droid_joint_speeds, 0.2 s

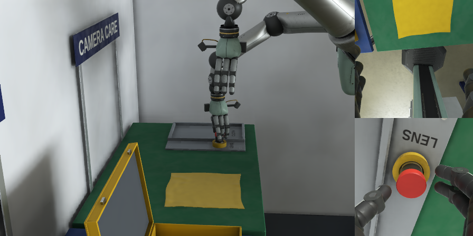R joints 85 34 -114 76 -63 3 13, 581 -265 70, -1 1 -100, -49 87 1, 56, tips 0 -39 144, 23 35 146, 0 34 146, -23 96 134. L joints 137 32 -120 117 -69 33 -99, 460 154 401, 0 0 -100, 0 -100 0, 126, tips 0 76 145, 23 -74 147, 0 -74 147, -23 -74 147. Torso joints 837. Base. Camera 193 1608 792, 27 -91 -32, -96 -28 -2

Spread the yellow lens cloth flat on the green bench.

[0.11, 0.06, 0.05, 0.13, -0.12, 0.01, 0.05, 0.57, 0.000, 0.000, 0.000, 0.000, -0.004, 0.005, 0.000, 0.000, 0.000, 0.000, 0.007, -0.005, 0.00, 0.00, 0.00, 0.00, 0.00, 0.00, 0.00, 0.00, 0.000, 0.000, 0.000, 0.000, 0.000, 0.000, 0.000, 0.000, 0.000, 0.000, 0.000, 0.000, 0.000, 0.000, 0.000, 0.00]
